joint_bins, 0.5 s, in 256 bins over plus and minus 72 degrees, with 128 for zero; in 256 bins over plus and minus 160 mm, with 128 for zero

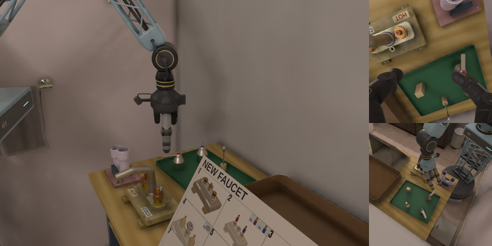R joints -4 34 -4 113 7 35 -93, 658 11 990, -2 3 -100, 5 100 3, 89, tips 0 -63 176, 30 125 157, 0 49 178, -30 121 161. Torso joints 595. Camera 598 -1047 1453, 11 93 -36, 99 -12 -1

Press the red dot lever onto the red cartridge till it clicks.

115 137 129 115 124 130 134 91 128 138 128 128 128 128 128 117 128 128 128 128 127
